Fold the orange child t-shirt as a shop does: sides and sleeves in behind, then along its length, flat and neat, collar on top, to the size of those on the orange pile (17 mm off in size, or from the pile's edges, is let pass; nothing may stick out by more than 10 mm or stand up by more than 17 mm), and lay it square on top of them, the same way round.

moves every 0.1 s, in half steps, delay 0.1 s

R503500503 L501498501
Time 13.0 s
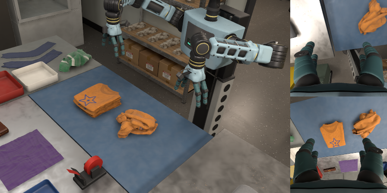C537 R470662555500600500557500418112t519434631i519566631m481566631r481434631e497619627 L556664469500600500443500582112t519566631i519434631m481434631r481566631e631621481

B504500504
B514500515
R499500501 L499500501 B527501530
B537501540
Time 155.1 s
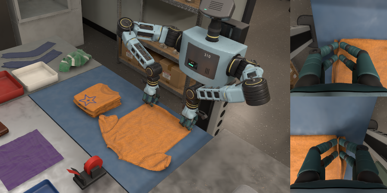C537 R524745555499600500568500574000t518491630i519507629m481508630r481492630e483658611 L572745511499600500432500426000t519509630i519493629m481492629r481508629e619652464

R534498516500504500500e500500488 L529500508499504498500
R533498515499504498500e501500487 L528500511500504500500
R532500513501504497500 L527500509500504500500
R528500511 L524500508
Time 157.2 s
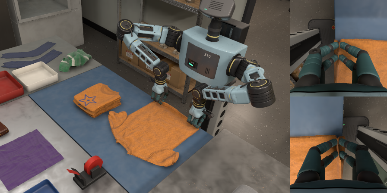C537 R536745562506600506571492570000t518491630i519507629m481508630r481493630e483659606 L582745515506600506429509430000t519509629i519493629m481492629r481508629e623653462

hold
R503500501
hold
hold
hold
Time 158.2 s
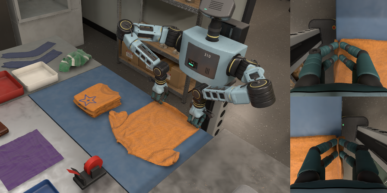C537 R537745562506600507571491570000t518491630i519507629m481508630r481492630e483660606 L583745516507600507429510430000t519509630i519493629m481492629r481508629e623653462

R509498511502500496500t501491502i500511502m500510502r500489502 L511498510503500498500t499509502i500489502m500489502r500511502
R508500509503500498500t501489502i500514502m500513502r500487502 L508498509502500496500t499511502i500486502m500487502r500513502
R506500506505500497500i500510501m500510501 L507500507504500495500t500508501i500490501m500491501r500509501
R505500504t500493500i500507500m500507500r500492500 Lt500508500i500493500m500493500r500507500
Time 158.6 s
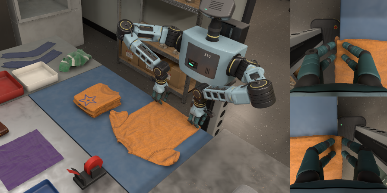C537 R538745564508599508570488570019t519482631i519517631m481518631r481483631e483660607 L585745518508599508430512430019t518518631i519483631m481483631r481517631e623653462

R504500502504500495500t500493500i500505500m500505500r500493500 L504500502505500497500t500508500i500495500m500495500r500507500
R501498502t499492500i500505500m500504500r500492500 L501498502t500509500i500496500m500495500r500508500
R500492500502500496500t499492500m500503500r500492500 L500490500503500498500t501508500i500496500r500508500
R498472497m500502500r500493500 L498472497r500507500
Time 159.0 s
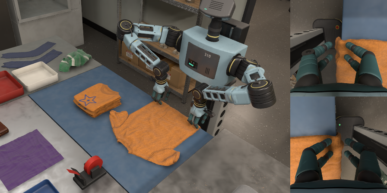C537 R539745564510599511570485570032t519475631i519523631m481523631r481476631e483660607 L585745518510599511430515430032t518525631i519477631m481477631r481524631e624653462

R495454496t500496500i500502500m500502500 L494454494m500498500r500504500
R493444493498498501500t500501500r500501500 L493448493500502500500i500502499m500502499r500499500
R490448492498496504500t501501500i500498500m500497499r500502500 L491452494498504501500t499494499i500510497m500510497r500490498
R484456489496494505500t500506499i500490498m500489497r500510498 L491462494497508502500t499487497i500519494m500519494r500480495
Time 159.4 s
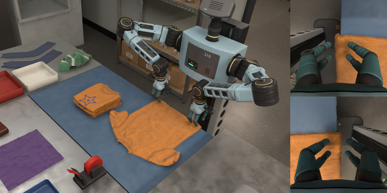C537 R538738563511599510570485570038t518471631i519526631m481525631r481472631e483658609 L584738517511599511430515431038t519530631i519476631m481476631r481528631e627651462

R479462485494490506500t500502500i500498500m500498500r500502500 L489468493496510505500t500499500i500501500m500501500r500499500
R472464482494490506500i500503500m500504500r500500501 L487474491496510505500t500502501i500491502m500491502r500506502
R467466478493490507500i500507501r500496501e505480516 L487476491496510505500t500506502i500486503m500486503
R463468476493490507500e505482516 L486478490496510505500e505486504
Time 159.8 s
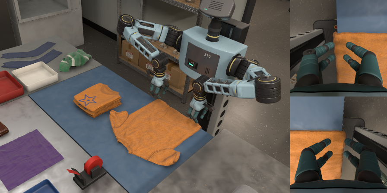C537 R534731560507599508566489574033t518474631i519523631m481523631r481475631e483654612 L582732515509599508426512434030t519525630i519480630m481480630r481523630e628648463

R459470472492490505500t500499500m500503500e504484514 L485480488496510505500e503486505
R454474468492490505500 L484482489496510505500r500502500
R448478467493490507500t500499500i500501500 L483486487496510505500t500501500m500498500
R448484467494490506500m500501500 L483490487496510505500i500499500
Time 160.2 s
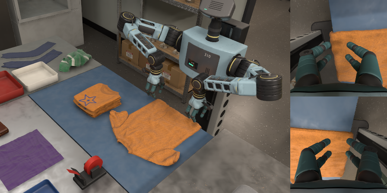C537 R526726555504600504562495578038t518473631i519527631m481527631r481473631e484652615 L579729513507600506422509438037t518527631i519473631m481473631r481527631e629646464

R450488470494490506500 L485494488496508505500
R460494474 L487496491498508504500
R469496482496496505500 L491498494
R484498489
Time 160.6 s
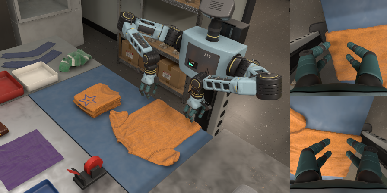C537 R518724550501600501558498581038t518473631i519527631m481527631r481473631e484652616 L576728511504600504419506442039t518528631i519473631m481472631r481527631e629645464

hold
hold
hold
R492498495500496500500 L495498508499504503500
R482498490500490500500t500501500i500498500m500499500r500502500 L491498515499510503500t500499500i500501500m500501500r500498500
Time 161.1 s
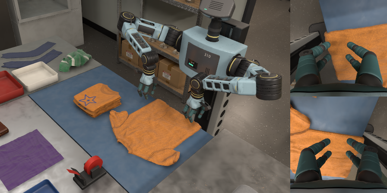C537 R517724549500600500558500582038t518473631i519527631m481527631r481473631e484652616 L576728511504600504418506443039t518528631i519473631m481472631r481527631e629645464

R468496483500484500500t501500500i500499500r500501500 L483500525499520503500i500500501r500499500
R456496476500480500500 L474500533498526501500i500501500
R445494469500474500500t500501500 L467500542499532503500t500499500m500501500
R438494466498470501500i500499500r500501500 L462498548499538503500r500498500
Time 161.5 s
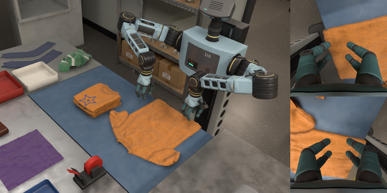C537 R512724546500600501552499586037t519473631i519526631m481527631r481474631e484652615 L573728514503600503413504450038t518527631i519473631m481473631r481526631e624645465

R437496464498468501500t500504499i500493499m500494499r500507499 L459500552498540504500t500496499i500506499m500506499r500493498
R438496466498468501500t499500500i500499500m500500501r500501500e499502484 L458500553498542504500t500498500i500501500m500502500r500499500
R443498470498468501500t500505499i500493498m500493499r500507498e501496483 L456500554499542506500t500496499i500506499m500506499r500494498
R449498471498466501500t500499500i500501500m500501500r500499500e501496483 L456498554500542504500t500501500i500500501m500499500r500501500
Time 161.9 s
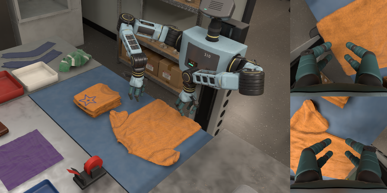C537 R501723540500600501536499593031t519475630i519523631m481524630r481477631e484653613 L566728522503600501404503471032t518524631i519476630m481476630r481523630e611644468

R455498474498466501500t500500501e500502481 L458498553500540504500t500500501m500499501r500501501
R462498477498468501500t500499501i500503501m500502501r500497501 L458500553500540504500t500500501i500500501m500500501r500501501
R467498481501472502500 L456500554499542503500i500499500m500500501r500501501
R472500485503478501500i500500501r500500501 L454502555499542503500i500502500m500501500r500499500e440506540
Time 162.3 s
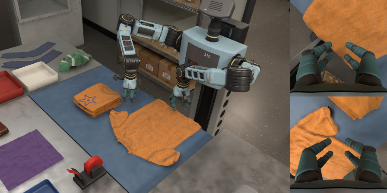C537 R493723536500600500517500599032t518475631i519523631m481524631r481477631e484653610 L558728531501600500400501494031t518524631i519477631m481476631r481523631e600645473

R474502486503480501500m500499500 L451502557501542502500i500499500r500501500e441508545
R477506486503482501500 L449502558501542502500i500501500r500499500
R478508488504482502500 L450504560501542502500i500499500r500501500
R478510488504482502500t500501500 L449506558501542502500i500501500r500499500
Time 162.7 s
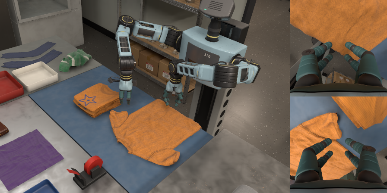C537 R488724533501600502504498600032t518476631i519524631m481524631r481477631e484654607 L550729540501600500402501519030t518523631i519477631m481477631r481523631e590646481

R481512488504482502500 L449508558501540502500
R484514489503482501500 L450508555501540502500t500498500i500502500m500501500r500498500
R486516492503482501500 L455510552501542502500t500499500i500501500r500499500
R489518493503482501500m500499500 L459512547501542502500t500499500i500501500r500499500
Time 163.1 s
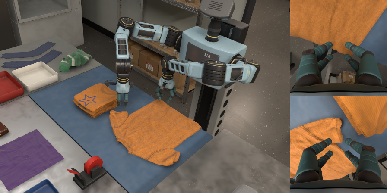C537 R484726531500600504494496600031t518477631i519523632m481524631r481477631e484655604 L541730550501600500409501542029t518523631i519478631m481477631r481522631e581650490

R490522495503484501500 L465516541501542502500i500499500
R491526494503484501500 L469520534501540502500
R495534496 L477530527501532502500
R496542498 L484540520501522502500
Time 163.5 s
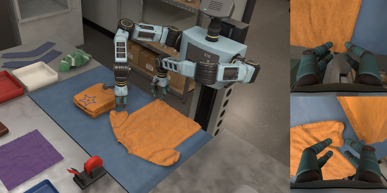C537 R482730530499600506484494599030t518477631i519523632m481523631r481477632e484657601 L534732557501600500422501562028t518522631i519478631m481478631r481522631e575654497

R499544498501498502500 L490542514501514502500
R500538500 L494536509499508503500i500501500
L499524506
R503510501
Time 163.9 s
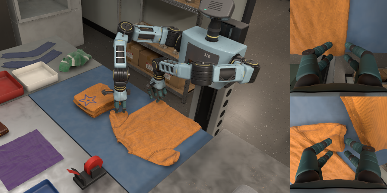C537 R481737530499600507481493598030t518477631i519523632m481523631r481477632e484660599 L531739560501600500429500570028t518522631i519477631m481478631r481522631e572659500

hold
hold
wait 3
R503502501 L502502499
R503504501 L502504499
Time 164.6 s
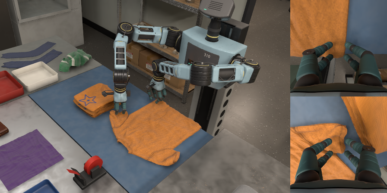C537 R481738530498600507481493598030t518477631i519523632m481523631r481477632e484660599 L531741560500600500429500571028t518522631i519478631m481478631r481522631e572659501

R503510501 L502508499
R501514502t500499500i500501500m500501500r500499500 L504510500i500499500r500501500
R501520502497500499500 L504514500
R501522502 L504516500
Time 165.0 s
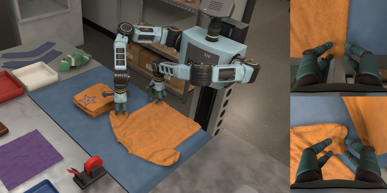C537 R481740530499600507481493598031t518477631i519523632m481523631r481477632e484661599 L531742560500600500429500571028t518522631i519478631m481478631r481522631e572660501

R503522501 L503516501
R504522502 L503514501
R504516502 L502512499
R503512501 L502508499
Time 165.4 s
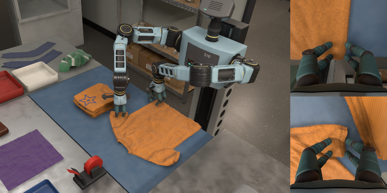C537 R481744530499600506481494598032t518476631i519524632m481524631r481476632e483663599 L531745560500600500429500571028t518522631i519478631m481478631r481522631e572661501

hold
hold
hold
R501502502500500500500r500499500
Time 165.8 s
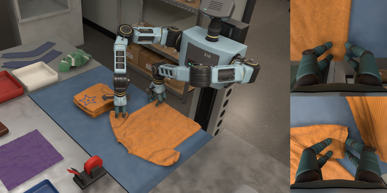C537 R481745530499600505481494598032t518476631i519524632m481524631r481476631e483663599 L531745560500600500429500571028t518522631i519478631m481478631r481522631e571662502

hold
hold
Rr500499500
hold
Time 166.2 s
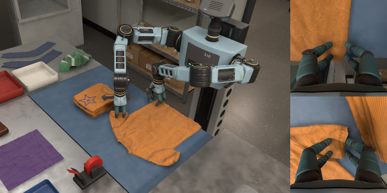C537 R481745530499600505481495598032t518476631i519524632m481524631r481476631e483664599 L531745560500600500429500571028t518522631i519478631m481478631r481522631e571662502

hold
hold
hold
R502502499t500501500i500496499m500497500r500502500 L503502498t500499500i500501500m500501500r500499500
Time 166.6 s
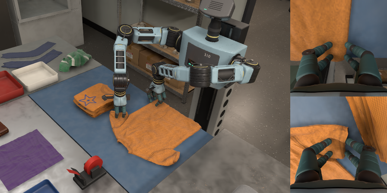C537 R481745530499600505481495598032t518476631i519524632m481524631r481476631e483664599 L531745560500600500429500571028t518522631i519478631m481478631r481522631e571662502

Rt500507498i500488496m500490497r500510497
R503502498t500515495i500477491m500478492r500522492 L505502497t500492498i500512497m500511497r500488497
R503502498t500522491i500467484m500468484r500532485 L505502497t500484494i500523491m500523491r500477491
R503500498t500522490i500469483m500469483r500531483 L505502497t500476489i500534482m500534482r500466482
R503498498t500513495i500482491m500480490r500520490 L506500498t500480490i500529484m500528484r500472484
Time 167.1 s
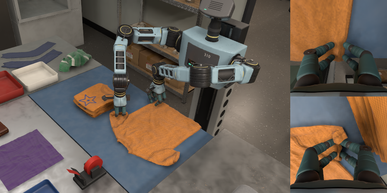C537 R481746530499600505481495598002t518489627i519506625m481508626r481491626e483664598 L532746559500600500429500571012t518515629i519487629m481486629r481513629e572662501

R505498497t500510497i500486494m500484493r500515493 L506498498t500489496i500516492m500518492r500482491
R504498495t500511496i500485493r500516492 L505498497t500491497i500513494m500514494r500485493
Rt500511496i500485493r500516493 L505500497
R502500496t500513495i500483491m500482491r500519491 L505500497t500489495i500517492m500517491r500482491
